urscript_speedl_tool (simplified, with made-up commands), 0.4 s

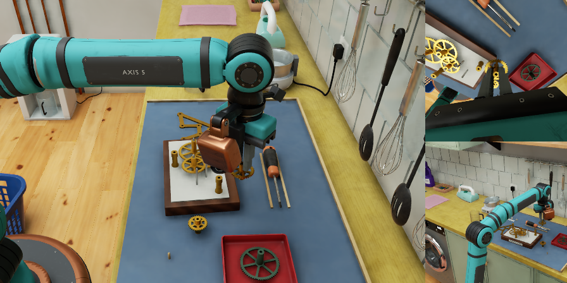R 65 541 640, 0 100 0, 80 0 -60, 12. Camera 694, 0 61 80, 100 -1 0

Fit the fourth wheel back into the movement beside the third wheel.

speedl(in_tool([0.022, -0.183, 0.013, 0.00, 0.00, 0.00]), a=5)
rq_move(234)
